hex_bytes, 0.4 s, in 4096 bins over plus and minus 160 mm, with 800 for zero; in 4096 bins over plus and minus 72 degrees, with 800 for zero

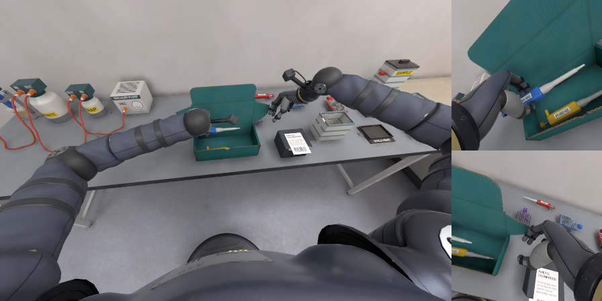R 198 416 480, -36 93 -13, 0 14 99, 33, tips 15 23 125, 24 71 126, 6 71 125, -10 40 66, -21 39 59. L -78 452 434, -2 98 18, 12 18 -98, 23, tips 15 -26 125, 23 -63 125, 6 -63 125, -11 -43 56, -22 -42 51. Base. Camera 584, 0 81 59, 100 0 0

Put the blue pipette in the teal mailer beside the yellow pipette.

789A7373F80686A817A76800800800800800800800800800800800800800800800AB57FEA0185780480AEB4800800800800800800800800800800800800800800800800800800
